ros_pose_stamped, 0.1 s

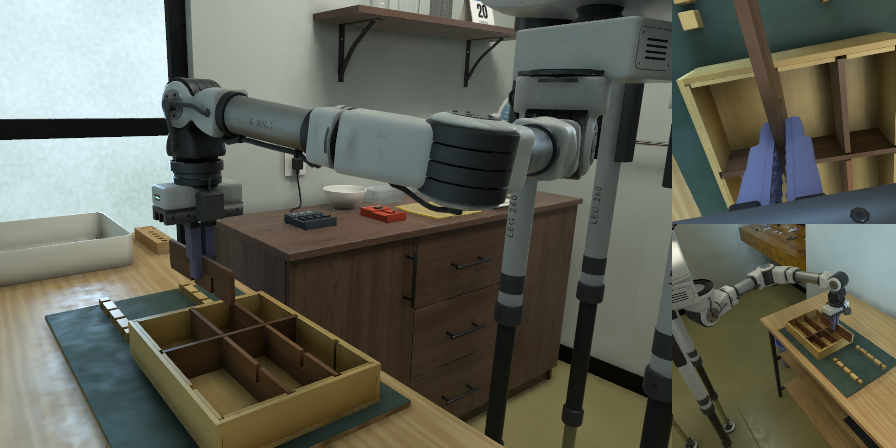R 754 -164 931, 0 0 -100, -99 -15 0, 5. Base. Camera 950 529 1166, -50 -83 -23, -86 51 2
pose: {position: {x: 0.7540, y: -0.1636, z: 0.9314}, orientation: {x: 0.759, y: -0.651, z: 0.000, w: 0.000}}
gripper: {position: 0.0052}
base: {forward: 0.0000, left: 0.0000, turn_left: 0.000}

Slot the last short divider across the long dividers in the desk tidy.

pose: {position: {x: 0.7460, y: -0.1239, z: 0.9314}, orientation: {x: 0.863, y: -0.506, z: 0.000, w: 0.000}}
gripper: {position: 0.0002}
